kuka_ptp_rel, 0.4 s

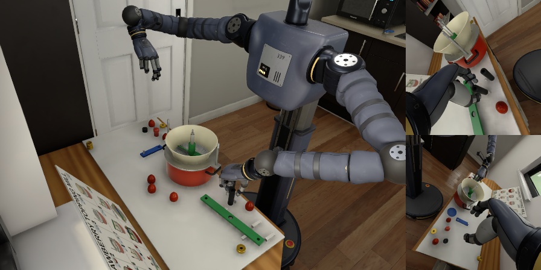R joints 32 75 -16 105 116 -95 -63, 403 -358 301, 0 0 -100, 0 100 0, 55, tips 14 12 125, 23 82 126, 6 82 126, -10 40 66, -22 40 59. L joints 72 60 -105 120 81 -33 -25, 379 147 81, 0 0 -100, -18 98 0, 25, tips 15 -26 125, 24 -67 125, 7 -65 125, -10 -40 66, -22 -39 60. Torso joints 781. Camera 925 634 827, -51 -63 -59, -80 59 6

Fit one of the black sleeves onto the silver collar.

R: PTP_REL {A1 0.05, A2 -0.05, A3 -0.03, A4 -0.03, A5 -0.03, A6 -0.03, A7 0.01}
L: PTP_REL {A1 -0.06, A2 -0.08, A3 -0.01, A4 -0.08, A5 -0.05, A6 0.05, A7 0.02}
L: GRIP(10.4)
L: SET_thumb({thumb_x 0.1, thumb_y -6.0, thumb_z 0.1})
L: SET_index({index_x 0.0, index_y 7.2, index_z 0.0})
L: SET_middle({middle_x 0.0, middle_y 6.2, middle_z 0.0})
